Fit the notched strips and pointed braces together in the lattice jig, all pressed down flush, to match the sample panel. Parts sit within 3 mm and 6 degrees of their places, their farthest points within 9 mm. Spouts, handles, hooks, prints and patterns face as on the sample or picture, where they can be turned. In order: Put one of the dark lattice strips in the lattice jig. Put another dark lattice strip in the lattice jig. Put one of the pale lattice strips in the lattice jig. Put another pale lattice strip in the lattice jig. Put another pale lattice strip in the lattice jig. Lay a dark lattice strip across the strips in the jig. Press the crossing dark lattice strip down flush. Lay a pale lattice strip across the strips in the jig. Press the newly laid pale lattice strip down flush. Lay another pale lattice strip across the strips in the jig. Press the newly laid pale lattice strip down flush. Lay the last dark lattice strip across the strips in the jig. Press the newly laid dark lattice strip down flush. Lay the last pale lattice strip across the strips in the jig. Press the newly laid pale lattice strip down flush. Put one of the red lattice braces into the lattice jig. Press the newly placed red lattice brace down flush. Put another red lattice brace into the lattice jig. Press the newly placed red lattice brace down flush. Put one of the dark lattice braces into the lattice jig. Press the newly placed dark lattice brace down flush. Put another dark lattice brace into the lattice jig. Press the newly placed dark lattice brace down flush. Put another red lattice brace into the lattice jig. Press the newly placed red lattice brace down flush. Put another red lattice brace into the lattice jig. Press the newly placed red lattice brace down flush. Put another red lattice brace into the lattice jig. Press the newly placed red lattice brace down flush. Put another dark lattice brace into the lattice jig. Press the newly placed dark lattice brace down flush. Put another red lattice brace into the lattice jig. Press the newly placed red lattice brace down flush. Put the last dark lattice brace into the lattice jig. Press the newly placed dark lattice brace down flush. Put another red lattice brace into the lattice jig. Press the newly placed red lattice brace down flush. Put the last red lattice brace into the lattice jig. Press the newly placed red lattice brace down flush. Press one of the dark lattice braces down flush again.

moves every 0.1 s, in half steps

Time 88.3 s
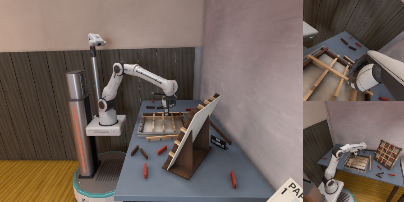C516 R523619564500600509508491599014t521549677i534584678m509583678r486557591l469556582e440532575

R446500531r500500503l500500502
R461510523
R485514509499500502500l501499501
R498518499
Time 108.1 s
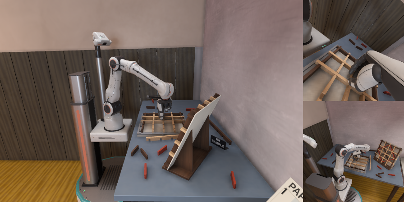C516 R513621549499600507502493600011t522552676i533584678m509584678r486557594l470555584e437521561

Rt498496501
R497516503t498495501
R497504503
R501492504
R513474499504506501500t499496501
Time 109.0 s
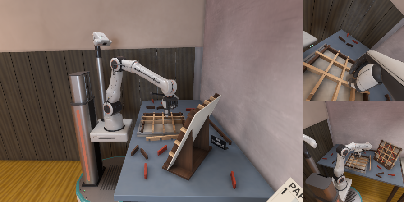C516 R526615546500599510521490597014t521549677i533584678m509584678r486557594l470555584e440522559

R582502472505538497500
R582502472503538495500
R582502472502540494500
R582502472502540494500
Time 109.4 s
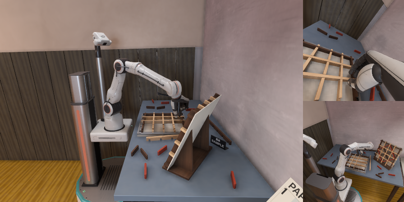C516 R541615541503599513544487589014t521549677i533584678m509584678r486557594l470555584e446525555

R582500472502540494500
R582502472502540494500
R579502474500540492500
R579502474500540492500
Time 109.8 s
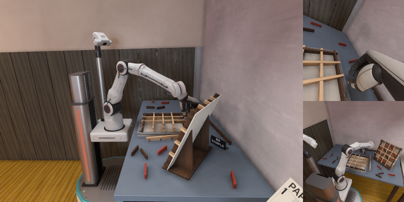C516 R561615534509599512570485570014t521549677i533584678m509584678r486557594l470555584e451528552

R579500474500538494500
R581500474500538494500
R583500475500540492500
R581502474500540492500
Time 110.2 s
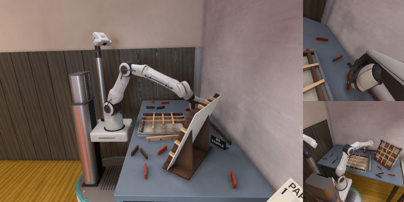C516 R577615529514598511585483550014t521549677i533584678m509584678r486557594l470555584e457531551

R581502476498540491500
R581500476498540491500
R579500475498538493500
R581502476498538493500
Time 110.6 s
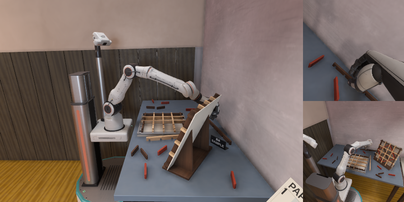C516 R597616522519598506596480521014t521549677i533584678m509584678r486557594l470555584e463534551

R576508479498536491500
R549526486498524493500
R522544494497512495500
R507534498
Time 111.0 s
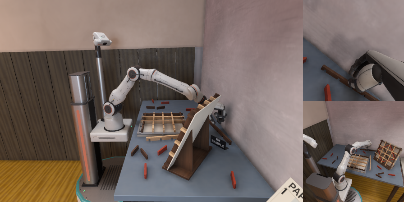C516 R606622520522598502597478507014t521549677i533584678m509584678r486557594l470555584e469538551

hold
hold
hold
R498514501
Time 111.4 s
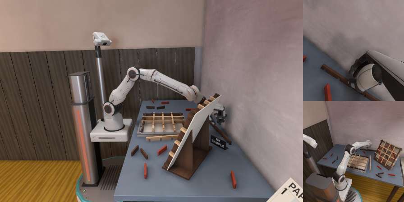C516 R606622520523597502597477507014t521549677i533584678m509584678r486557594l470555584e469538551

R498524501
R500532500
R500530500500502500500
R498528499
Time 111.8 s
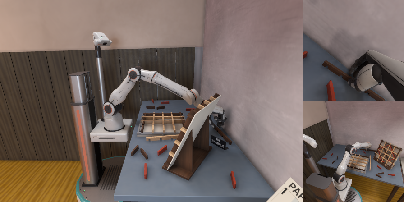C516 R606628520523597501597477506014t521549677i533584678m509584678r486557594l470555584e470539551

R498520501
R498510499
hold
hold
Rt500505500i501494500m500495500
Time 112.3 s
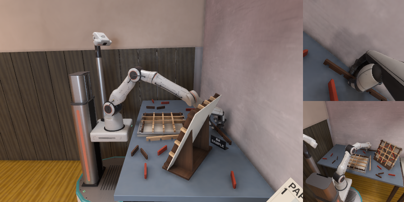C516 R606630520523597501597477506013t521549677i533584679m509583678r486557594l470555584e471540551

hold
Rt500505500i500493499m500495500
Rt500506498i499496498m500498499
Rt502516494i498492497m500494497r500501497l500501497
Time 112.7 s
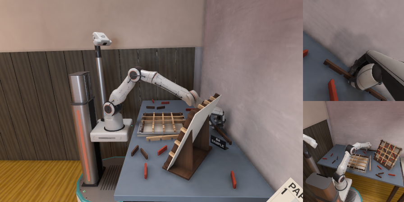C516 R606630520523597501597477506007t521551677i534579678m509580678r486557594l470555584e470540551

Rt503526490i497489496m499490495r500500496l501501496
R500484500t503528489i497487495m499489494r500500496
R499454502i497486495m499488494r499500496l501501496
R497424505500504500500t503527490r499500496
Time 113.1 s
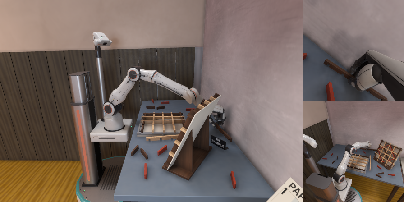C516 R606624520523597501597477505005t521553676i534579678m509579677r486557588l470557579e470539551

R490408514500512500500r500500496l501501497
R486418521499522502500r500501496l500501497
R481440524499528504500
R479466525501530504500r500501496l500501497
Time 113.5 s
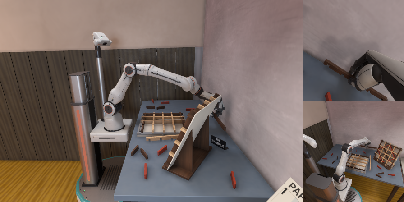C516 R603608524522598498597478489005t521553676i534578678m509579677r486558584l469558576e462532557

R475480522501532504500
R474492520499532504500r500501497l500501497
R470500519499532504500
R467502516501532504500r499502498
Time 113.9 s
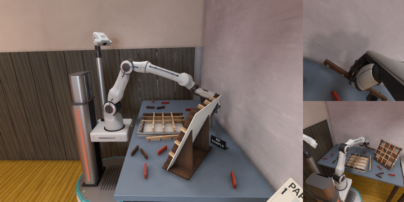C516 R597606527519598494592480465005t521553676i534578678m509579677r486559580l469559572e456528563

R460502512501534504500
R456504509499534504500
R453504506501536504500
R448502503501536504500
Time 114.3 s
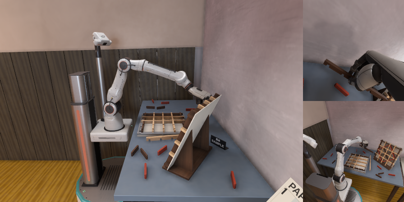C516 R588606529515598491580482442005t521553676i534578678m509579677r486560580l469559572e450525567

R442502499501538504500
R439504494501536504500
R435504489503538505500
R431504486503536505500
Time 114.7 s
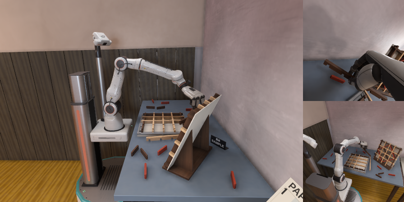C516 R574606527512599489561484422005t521553676i534578678m509579677r486560580l469559572e444522570

R427504485502536507500
R422504481502538507500
R417506476503538505500
R415506471503538505500
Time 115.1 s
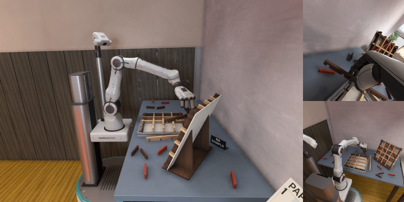C516 R558606522508599488538486409005t521553676i534578678m509579677r486560580l469559572e437520571

R411504468503536505500
R406504465503538505500
R403504462503536503500
R402506457503536503500
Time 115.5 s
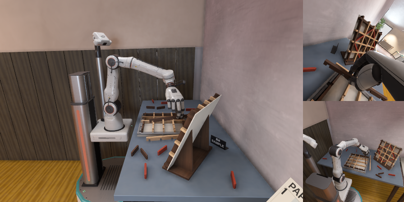C516 R540605516505599489515488402005t521553676i534578678m509579677r486560580l469559572e428519572

R411518460503532505500
R422540465503528505500
R448556478501518504500
R476560489
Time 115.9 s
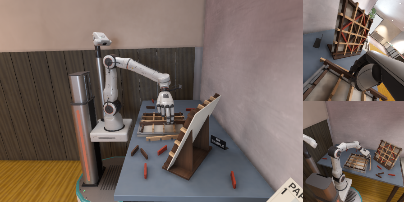C516 R524613508502599490496490401005t521553676i534578678m509579677r486560580l469559572e424518572

R494546498
R498522501501502502500
hold
R500502500500500500500
